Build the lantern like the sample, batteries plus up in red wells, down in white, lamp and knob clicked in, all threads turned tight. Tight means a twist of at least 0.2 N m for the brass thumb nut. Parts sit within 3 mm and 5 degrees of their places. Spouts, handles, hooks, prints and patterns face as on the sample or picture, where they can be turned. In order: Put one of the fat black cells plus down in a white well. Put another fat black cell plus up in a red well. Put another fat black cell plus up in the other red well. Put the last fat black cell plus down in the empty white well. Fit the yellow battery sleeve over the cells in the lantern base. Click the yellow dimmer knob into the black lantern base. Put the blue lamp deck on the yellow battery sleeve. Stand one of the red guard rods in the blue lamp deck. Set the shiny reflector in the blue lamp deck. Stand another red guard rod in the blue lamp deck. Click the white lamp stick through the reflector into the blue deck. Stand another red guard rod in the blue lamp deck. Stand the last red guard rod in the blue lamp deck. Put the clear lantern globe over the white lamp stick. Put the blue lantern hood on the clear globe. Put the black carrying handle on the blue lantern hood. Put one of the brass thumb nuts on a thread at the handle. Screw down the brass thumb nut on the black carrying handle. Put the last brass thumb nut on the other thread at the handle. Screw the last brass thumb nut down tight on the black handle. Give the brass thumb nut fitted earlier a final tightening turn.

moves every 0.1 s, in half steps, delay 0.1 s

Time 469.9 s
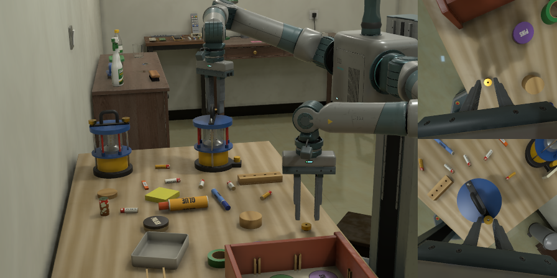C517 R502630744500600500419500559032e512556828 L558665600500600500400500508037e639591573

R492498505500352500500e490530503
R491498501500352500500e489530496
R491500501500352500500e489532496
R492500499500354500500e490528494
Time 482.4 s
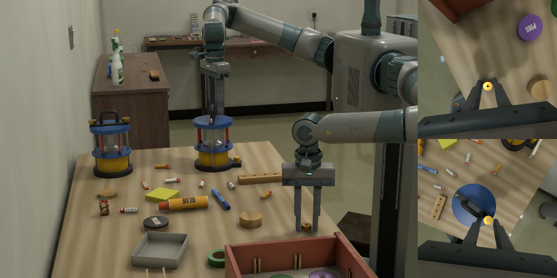C517 R502630743500600500456500590035e513554828 L558673600500600500400500508025e638593574

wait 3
R503488503 L501486503
R503472503 L501470503
R502440505 L501438503
R505414508 L501408503
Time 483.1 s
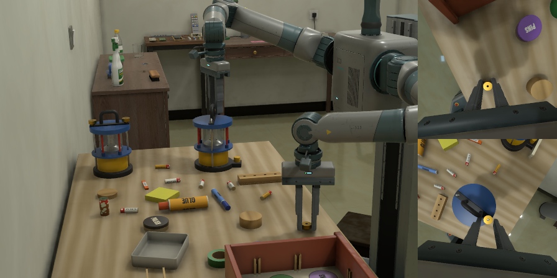C517 R502629743500600500456500590035e513554828 L558671600500600500400500508025e638593574

R516394525 L502376501
R529390547 L502352501
R548408581e548464572 L500336504e487454501
R564432608e556478599 L498330510e477448504
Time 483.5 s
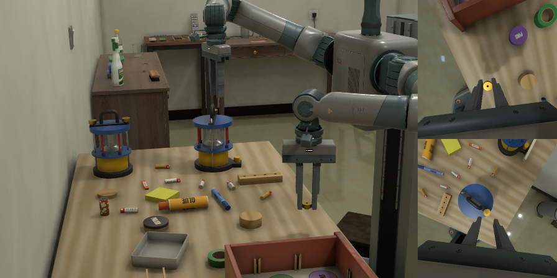C517 R504614746500600500456500590035e517547831 L558654600500600501400500508025e639589573

R577458630 L491332522498496499500
R583476641 L485342539498490499500
R584488644 L469364565498484499500
R582496638 L454388592500478500500
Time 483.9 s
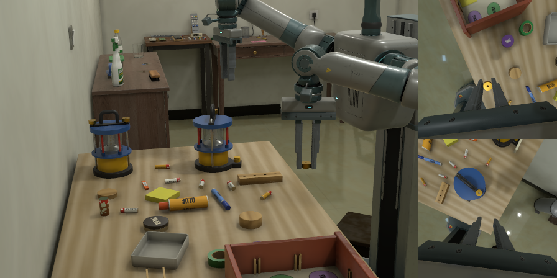C517 R515605765499600499456500590035e527546849 L557628603500600500400500506025e634580574

R570508619 L442420619501472498500e387440527
R556520594 L433448637500466500500e374440538
R535528559 L427472646500464500500e370448544
R520528531 L423486651502462501500e366454554
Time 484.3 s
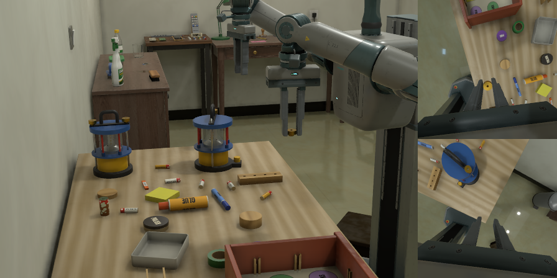C517 R527606784499600499456500590035e538553868 L548613619500600500400500492025e618571578

R510520512 L422494652502462501500e365458562
L422496652502462501500e365458573
R504504501 L424494653502462501500e369462580
L426494654502462501500e373462591
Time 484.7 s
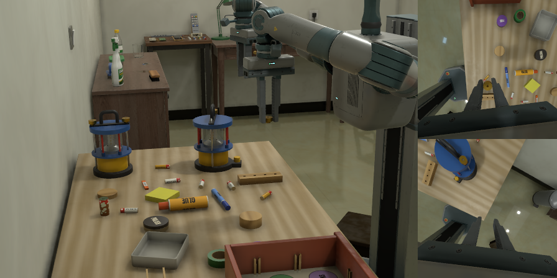C517 R529609788500600500456500590035e541556871 L536611643500600499404500471025e596563588

L426494654502462501500e376464600
L425494651501462503500e381464609
L423494651501462503500e387468615
L423494651501462503500e395472623
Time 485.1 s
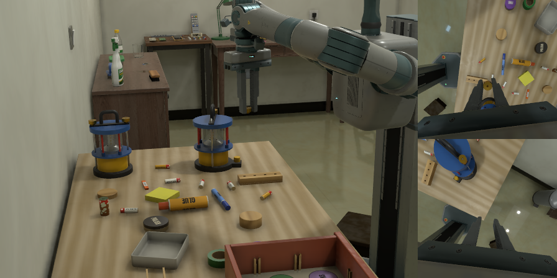C517 R529610788500600500456500590035e540556871 L523610668501600500412501452025e576557604

L425494651501462503500e401476631
L425494651499462502500e409478637
L428498644501464503500e418484636
L434506633502466501500e429492629
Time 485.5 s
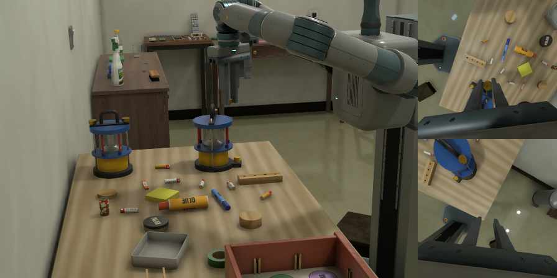C517 R529610788500600500456500590035e540556871 L511609693501600500425500434025e560552624

L447516606502472501500
L462524577501480503500
L478526545501488503500
L490524520
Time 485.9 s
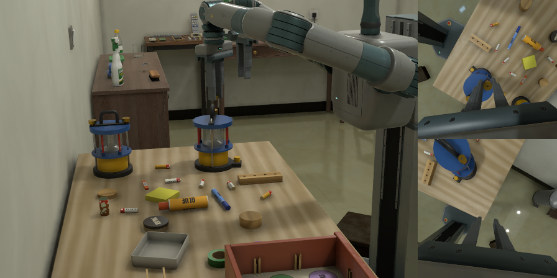C517 R529610789500600500456500590035e540556871 L501611712501600500437500423025e550551643

hold
L501506498
hold
hold
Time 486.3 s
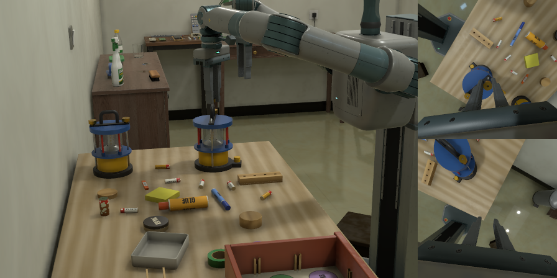C517 R529610788500600500456500590035e540556871 L500615715500600500439500421025e549553645

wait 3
R504498495 L504500495
hold
R504498495
L503498497
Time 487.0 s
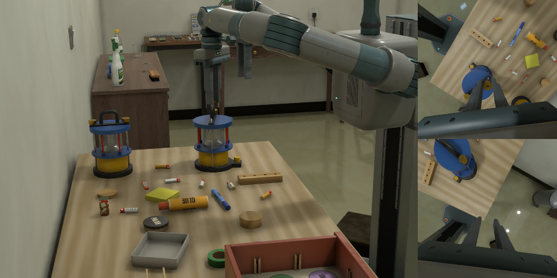C517 R529610788500600500456500590035e540556871 L500615715500600500439500421025e549553645

hold
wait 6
L503510499
L500524500
L500540500
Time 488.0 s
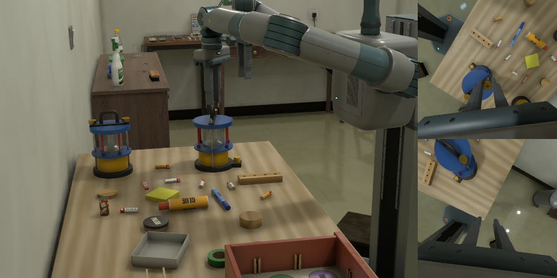C517 R529610788500600500456500590035e540555871 L500616715500600500439500421025e549553645

L500550500
L501548498
L503540499
L503526499
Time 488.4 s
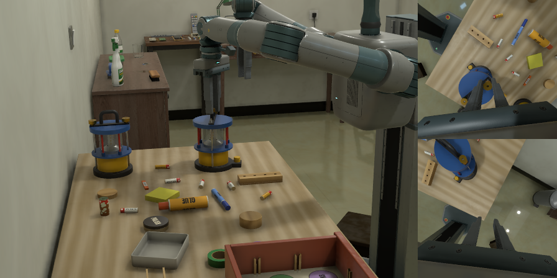C517 R529610788500600500456500590035e540556871 L500623715500600500439500421025e547557644

hold
hold
hold
hold
L503500499
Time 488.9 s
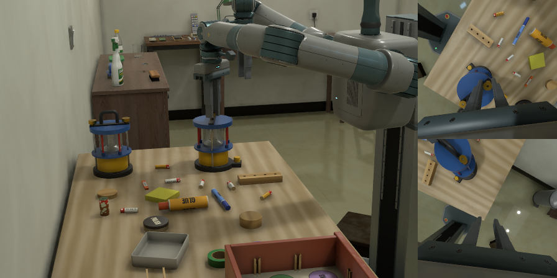C517 R529610788500600500456500590035e540555871 L500626715500600500439500421025e547560644

L503504499
L503508499
L503510499
L503510499
L503510497
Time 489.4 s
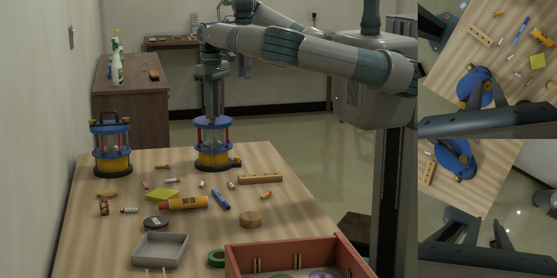C517 R529610788500600500456500590035e540556871 L499627715500600500439500421025e547560643

L503510497e499502502
L503510499
L503510499
L503510499
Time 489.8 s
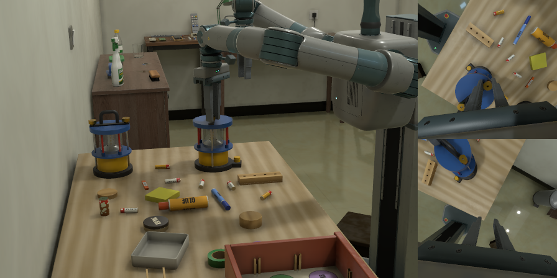C517 R529610788500600500456500590035e540556871 L499629715500600500439500421025e547561643

L503510499
hold
L501498498
L503498499
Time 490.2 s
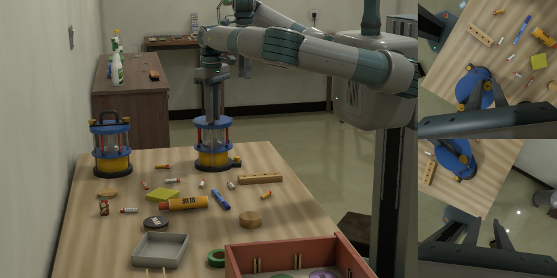C517 R529610788500600500456500590035e540556871 L499630715500600500439500421025e547561643

hold
hold
hold
hold
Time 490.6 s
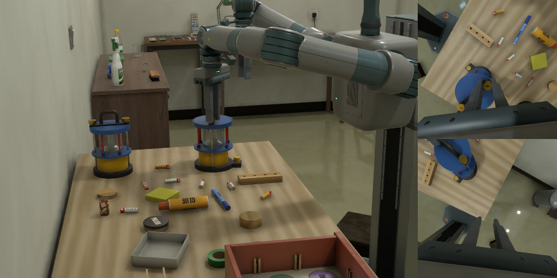C517 R529610788500600500456500590035e540556871 L499630715500600500439500421025e547561643

L501498496500544500506
L500498496500590500500
L496498494500626500500e492528499
L495498496500640500500
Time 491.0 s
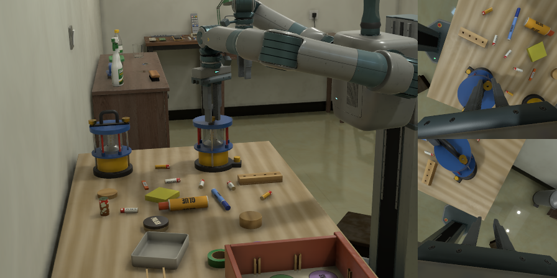C517 R529610788500600500456500590035e540556871 L499630714500600500419500441025e546562643

L494498498500644500500
L494500498500644500500e492526503
L494500500502646501500
L495498502502646501500
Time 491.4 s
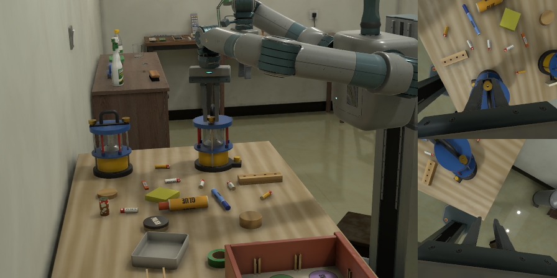C517 R529610788500600500456500590035e540556871 L498630714500600500401500516025e545567643

L497498503502644501500e493520506
L496498505499636502500
L499498504499600502500
L502498501499550502510
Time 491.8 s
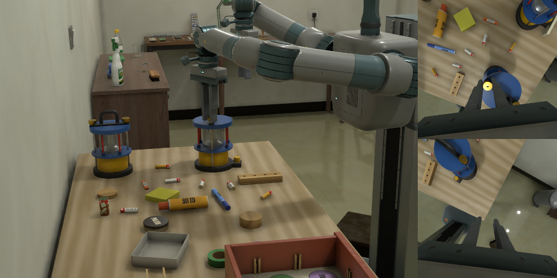C517 R529610788500600500456500590035e540556871 L497630715500600500441500581025e544570644

L503500497502478501507
L506500496502418501500e504490495
L507498494502378501500
L509496493500360500500
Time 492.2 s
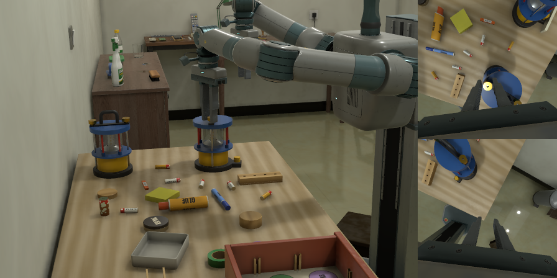C517 R529610788500600500456500590035e540556871 L497630715500600500432500574032e544570644

L510498495500354500500
L512498496500352500500e504480501
L511498498500352500500e506476500
L511498500500352500500e507470503
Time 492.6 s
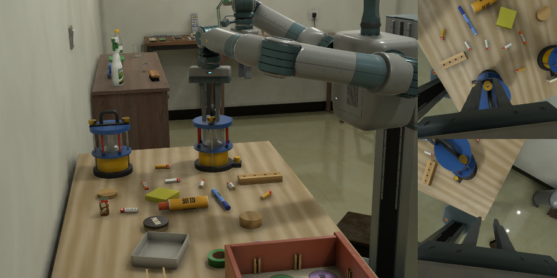C517 R529610788500600500456500590035e540556871 L498630714500600500400500502032e545567643

L512498502501354498500e504476506
L509498504500362500500e504478506
L507498503500398500500e502484505
L504498501500448500489
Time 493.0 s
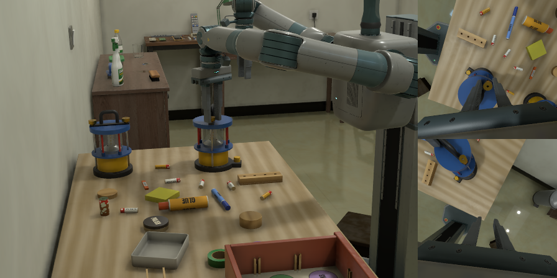C517 R529610788500600500456500590035e540556871 L499630714500600500428500430032e546562643

L501498498502520501500
L500498496502582501500
L498498495500624500500e495526496
L495498496500642500500
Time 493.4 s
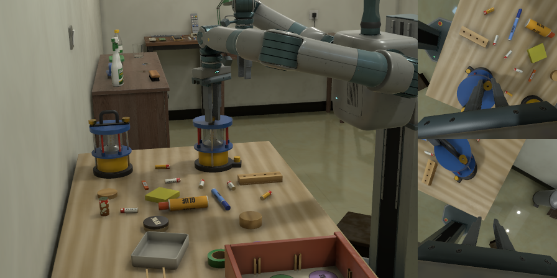C517 R529610788500600500456500590035e540555871 L499630714500600500421500438024e546562643

L495498496500646500500
L494498498500648500500e492526505
L494500500500648500500
L495500502500648500500
